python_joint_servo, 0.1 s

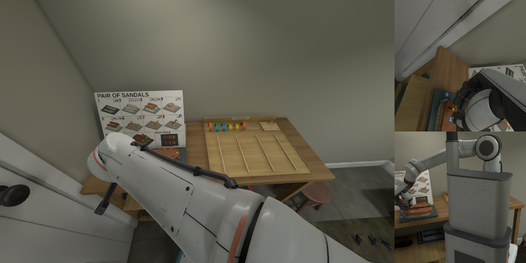R joints -98 1 110 -29 41 -15, 29 567 891, 35 2 -94, -29 95 -9, 12, tips 21 51 176, 34 86 178, 9 83 177, -14 60 81, -32 59 73. Torso joints 321. Base. Head 43 46. Camera -2 213 1389, 51 47 -72, 68 -73 0
arm.servo_j([-1.708, 0.019, 1.915, -0.500, 0.709, -0.269])
arm.gripper.move(0.012)
arm.move_thumb(0.021, 0.051, 0.176)
arm.move_index(0.034, 0.086, 0.178)
arm.move_middle(0.009, 0.083, 0.177)
arm.move_ring(-0.014, 0.060, 0.081)
arm.move_little(-0.032, 0.059, 0.073)
torso.move(0.321)
base.move(0.000, 0.000, 0.000)
head.move(0.750, 0.804)

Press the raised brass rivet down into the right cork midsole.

arm.servo_j([-1.709, 0.013, 1.898, -0.498, 0.736, -0.287])
arm.move_thumb(0.021, 0.050, 0.176)
arm.move_index(0.034, 0.084, 0.178)
arm.move_middle(0.009, 0.084, 0.177)
arm.move_ring(-0.014, 0.056, 0.089)
arm.move_little(-0.030, 0.055, 0.080)
